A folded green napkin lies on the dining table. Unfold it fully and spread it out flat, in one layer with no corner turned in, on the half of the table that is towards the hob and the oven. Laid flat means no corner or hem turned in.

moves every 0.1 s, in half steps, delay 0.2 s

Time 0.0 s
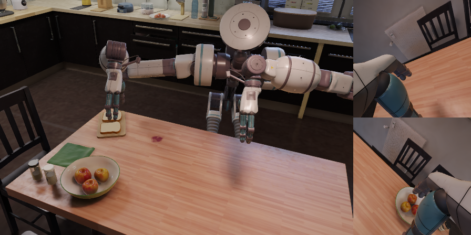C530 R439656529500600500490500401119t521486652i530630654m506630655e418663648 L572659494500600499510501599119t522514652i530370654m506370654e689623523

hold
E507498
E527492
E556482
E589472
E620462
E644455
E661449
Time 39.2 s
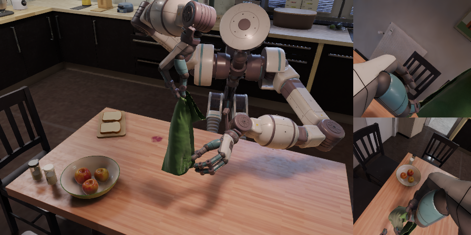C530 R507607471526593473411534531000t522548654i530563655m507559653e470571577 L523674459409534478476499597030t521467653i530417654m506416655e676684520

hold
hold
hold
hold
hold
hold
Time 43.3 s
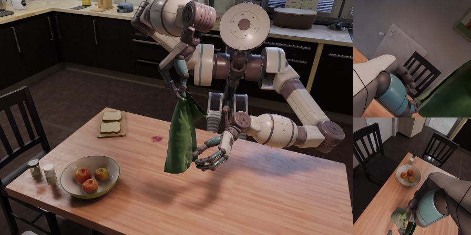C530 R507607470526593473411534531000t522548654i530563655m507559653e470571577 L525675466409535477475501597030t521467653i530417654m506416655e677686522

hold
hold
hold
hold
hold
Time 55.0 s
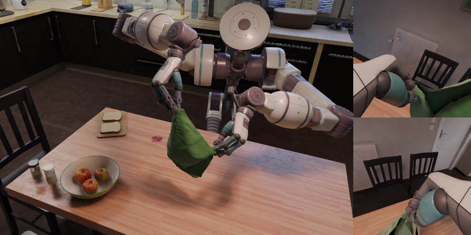C530 R502622472532590471417512446000t521549654i530563655m507560653e443589597 L542659461429569484479501598000t521448654i531435655m510437655e682661518

R500534500487476498500 L537454479505526471500
R502534499487476498500 L534452481503526472500e502432499
R503532501487478498500 L528452483497526472500e500438500
R501532502487478498500 L525454486489526472500e501446502
R503530501487480498500 L519456487483526474500e496456501
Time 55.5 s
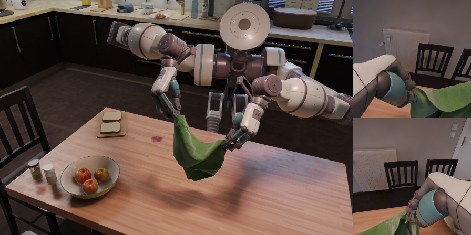C530 R503630472539587469431505428000t521549654i530563655m507560653e434599603 L552648457447585499501502600000t521448654i531435655m510437655e685645518

R502528499489480497500 L518456486480524477500e499460503
R504528499489480497500 L517458486478524478500
R502528499489480497500 L517458486479522480500
R503524501489484497500 L511462490481520481500
R501520502491486499500 L510468491484516484500
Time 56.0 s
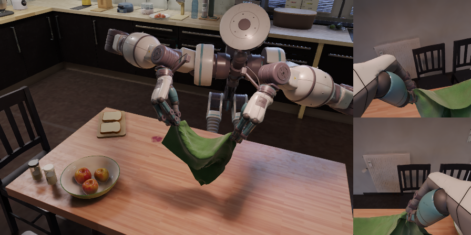C530 R504636472545583467443498418000t521549654i530563655m507560653e430607606 L557639454463593495522514597000t521448654i531435655m510437655e684637518

R500514500494490500500 L508478493489512487500
R499510498496492499500 L506486494493508492500
L503492497
hold
hold
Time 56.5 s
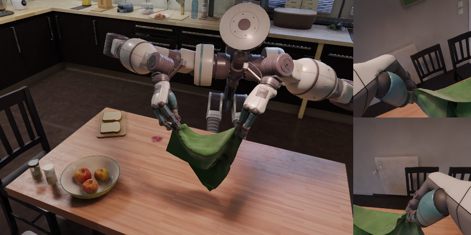C530 R504640472549581467451494413000t521549654i530563655m507560653e427613609 L559633452473596489535520592000t521448654i531435655m510436655e684631519

hold
hold
hold
hold
hold
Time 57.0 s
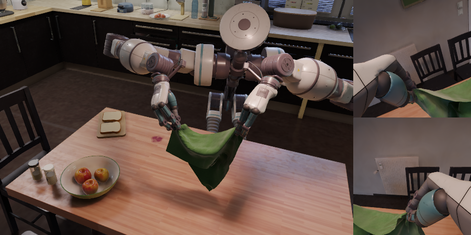C530 R504640472549581467451494413000t521549654i530563655m507560653e427613609 L559633452473596489535521592000t521448654i531435655m510436655e684631519

hold
hold
hold
hold
hold
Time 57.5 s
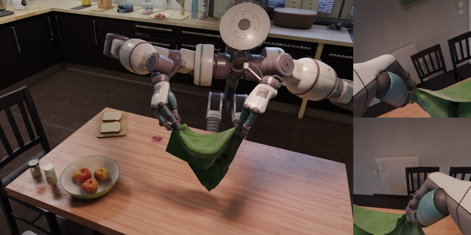C530 R504640472549581467451494413000t521549654i530563655m507560653e427613609 L559633452473596489535521592000t521448654i531435655m510436655e684631519

R504512499499498498500 L500498500497502499500
R510524497498496494500e495518497 L502494499497500497500
R515544495496494489500e491530499 L501488497494498496500
R519558494494494483500e489538499 L501482497492498494500m497516492
R527576491493492477500 L501478497489498491500
R537586486489490474500 L505472496486498490500
